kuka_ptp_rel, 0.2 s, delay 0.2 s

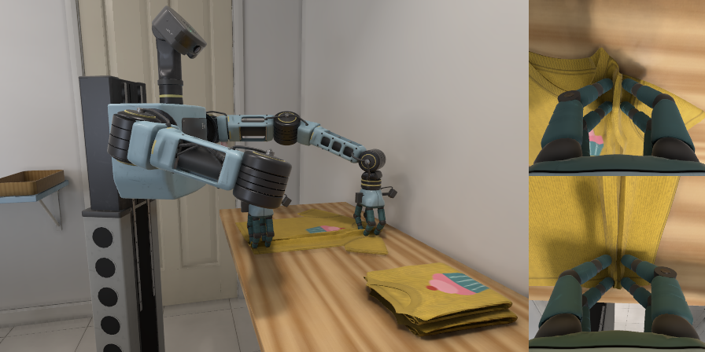R joints 75 15 -96 118 -107 88 -8, 286 23 796, 0 0 -100, 38 -92 -1, 11, tips 18 -14 130, 19 14 130, -19 13 130, -19 -13 131. L joints 95 13 -123 48 -64 70 -39, 611 161 796, 0 0 -100, 39 -92 0, 11, tips 19 14 131, 19 -13 131, -19 -13 130, -19 13 130. Torso joints 616. Base. Camera 413 -868 1140, -13 98 -17, 99 13 0

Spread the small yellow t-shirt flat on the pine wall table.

R: PTP_REL {A1 0.63, A2 -0.05, A3 0.92, A4 0.50, A5 1.03, A6 0.77, A7 0.28}
R: GRIP(0.0)
L: PTP_REL {A1 0.88, A2 0.31, A3 0.15, A4 0.65, A5 0.09, A6 0.59, A7 0.22}
L: GRIP(0.0)
